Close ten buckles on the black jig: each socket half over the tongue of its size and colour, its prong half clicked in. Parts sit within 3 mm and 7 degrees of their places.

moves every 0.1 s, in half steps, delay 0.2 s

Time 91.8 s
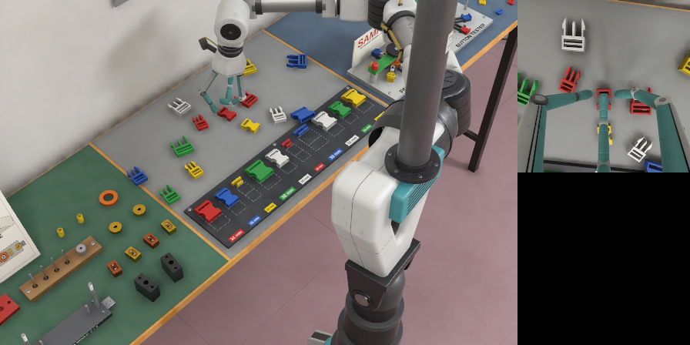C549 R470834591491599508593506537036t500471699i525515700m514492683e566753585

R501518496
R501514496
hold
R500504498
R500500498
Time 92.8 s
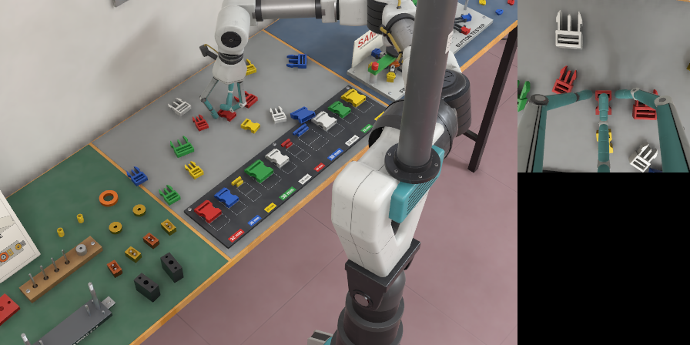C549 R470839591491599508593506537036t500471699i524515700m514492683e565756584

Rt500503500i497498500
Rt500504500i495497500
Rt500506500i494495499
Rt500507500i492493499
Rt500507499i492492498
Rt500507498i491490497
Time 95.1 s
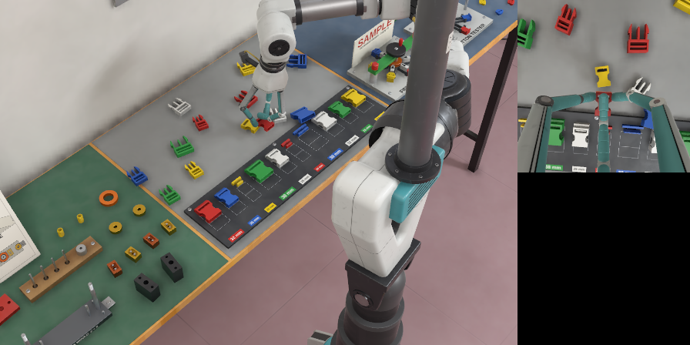C549 R496830571490599509594507534025t500479699i517511700m514492683e588750585

R562516446498504498500
R541522466
R519518482
R507510491
hold
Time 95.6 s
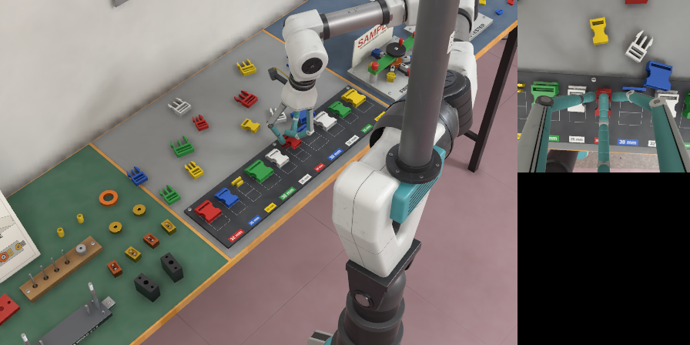C549 R511833559491599508595506531025t500479699i517511700m514492683e600749582

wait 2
R500498498
R500502498502502500500
R498504498
R499508496
R498510498
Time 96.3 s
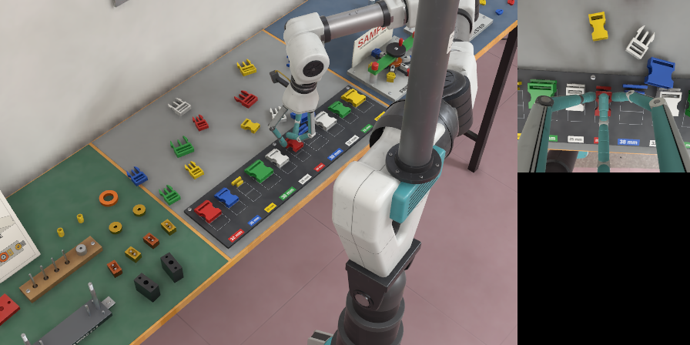C549 R512834559491599508595506531025t500479699i517511700m514492683e601750582

R500510498
R500510498
R500510498
R501510496
hold
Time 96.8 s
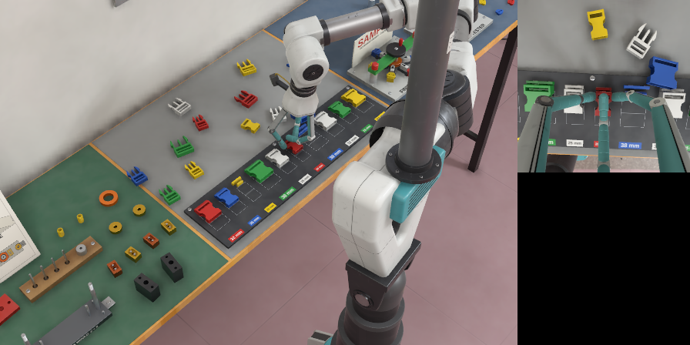C549 R512837559491599509595506530025t500479699i517511700m514492683e600750582

hold
hold
Rt500493500i508505500
Rt500489500i512507500
Rt500487500i512507500
Rt500497500i505502500
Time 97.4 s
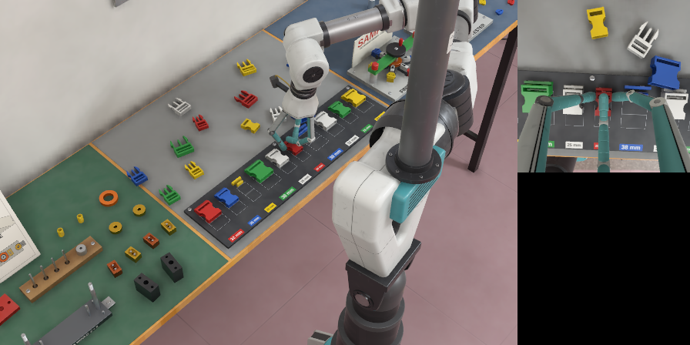C549 R512838559491599509595506530026t500478699i518511699m514492683e600751582

Rt500504500i497498500
Rt500509501i495497500
Rt500505501i496497500
Rt500501500
R500498498t500497500i499499500
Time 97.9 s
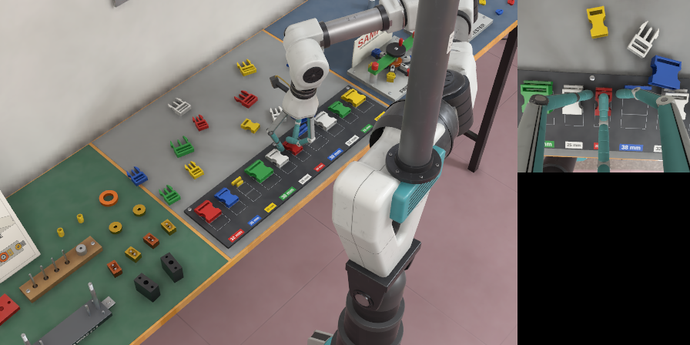C549 R512838559491599509595506530035t500474699i525515699m514492683e600751582

Rt500497500
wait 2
R498480498
R493462503500498500500
R469450522500492500500
R441454544500488500500
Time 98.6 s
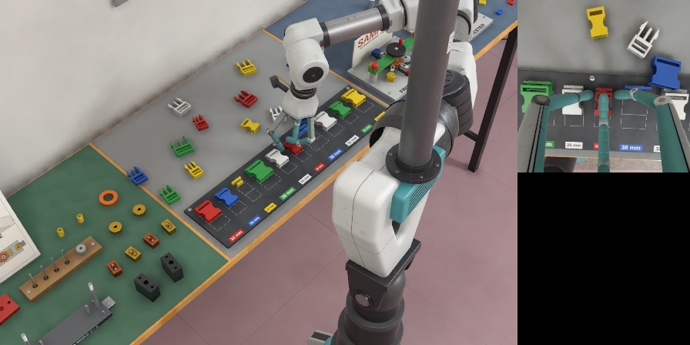C549 R512838559491599509595506530034t500473700i523514699m514492683e600751582

R411468568500486500500e443496514
R396484580500484500500e425498516
R396496580500484500500
R407506572502484500500t500501500
R430514555502486500500
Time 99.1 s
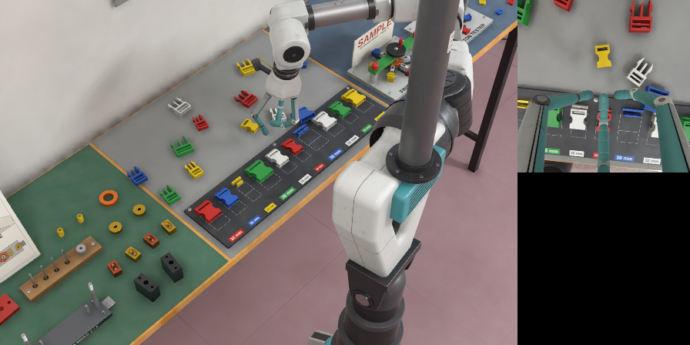C549 R500830568491599507593506537034t500473700i523514699m514492683e592750584

R454520536502488502500
R477516519
R491510507
hold
hold
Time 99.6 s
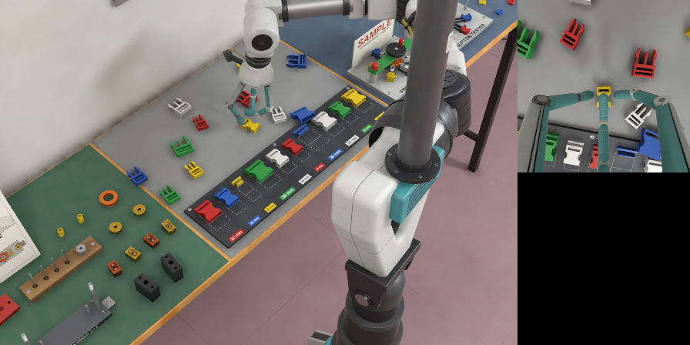C549 R486833579490599506589506546033t500474700i523514699m514492683e581751585

hold
hold
R501504496
R501514496500500498500
R501520496
R501522496
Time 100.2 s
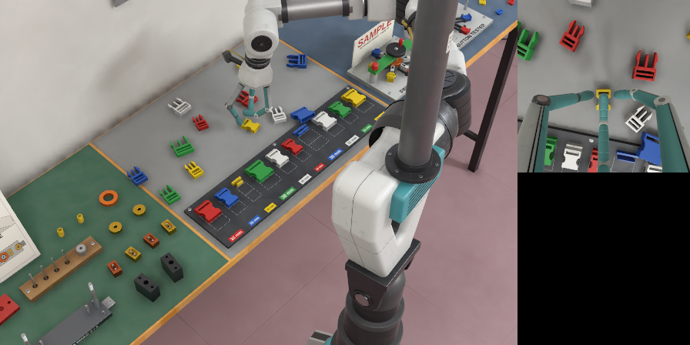C549 R485834580489599507589506546033t500474700i523514699m514492683e581752585

R501520496
R501516496
R500510498
R500504498
hold
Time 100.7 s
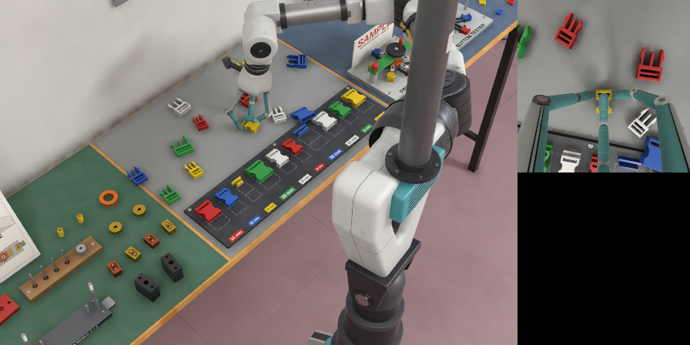C549 R485839579490599507589505546033t500474700i523514699m514492683e580754585

hold
hold
Rt500506500i494496500
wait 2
Rt500503500i497498500
Rt500505500i495496500
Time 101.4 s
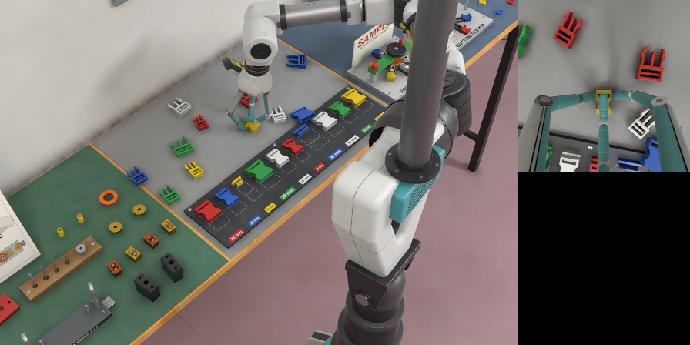C549 R485839579490599507589505546027t500478700i519511700m514492683e580754585

Rt500506499i494495499
Rt500507498i493493498
Rt500507497i492491497
Rt500507497i492490496
hold
hold
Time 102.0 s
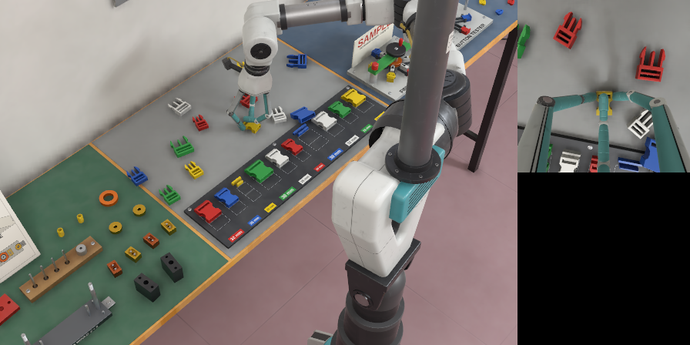C549 R485839579490599507589505546025t500480699i518512700m514492683e580754585

hold
R501480496
R499462492
R497446467500504500500
R495444437500508500500
R490458402500512500500
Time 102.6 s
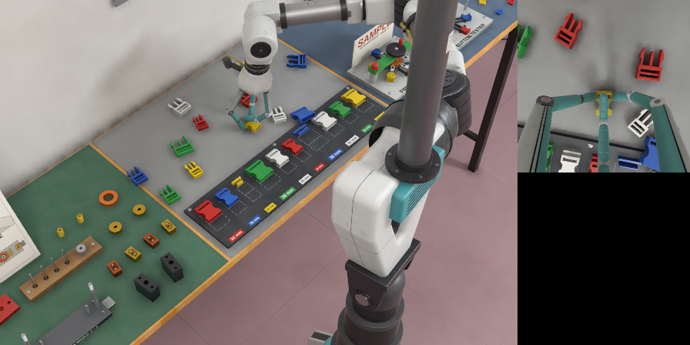C549 R485837579490599507589506546025t500480699i517512700m514492683e580753585

R487474377500514500500
R488488361500514500500
R486494357500514500500
R488498355500512500500e426512493
R488498357500512500500
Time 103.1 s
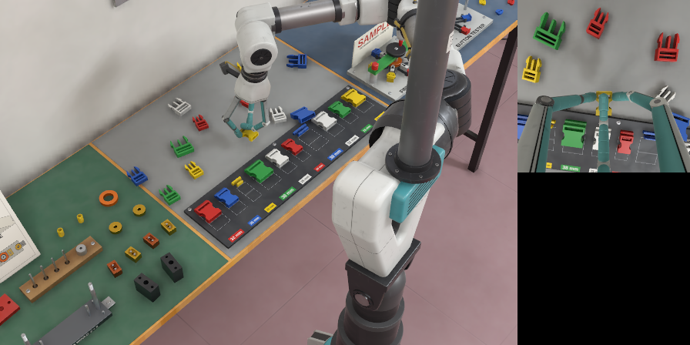C549 R484830561490599508592506539025t500480699i517512700m514492683e574752585

R488502369498512500500
R490508387498512500500
R494516418498512500500
R496522447
R500518474500506500500
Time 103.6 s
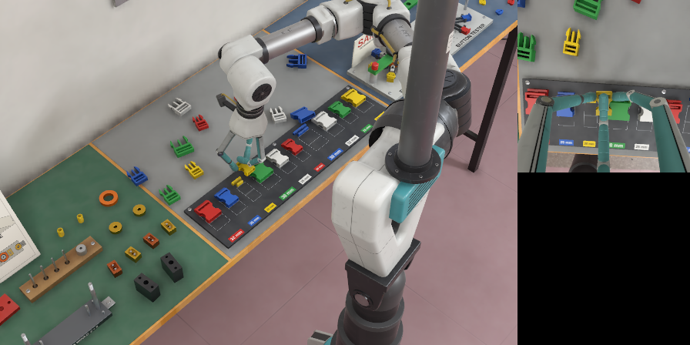C549 R481831534491599508595506531025t500480699i517512700m514492683e557756583

R500510488
hold
hold
R500498498
hold
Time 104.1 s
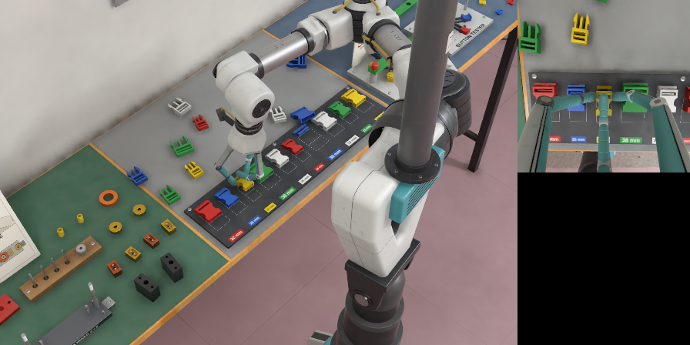C549 R481834528491599508596506527025t500480699i517512700m514492683e552759581

R500500498
R500504500
R498508500500498498500
R500510500
R498510498
R501510496502500500500
R501510496
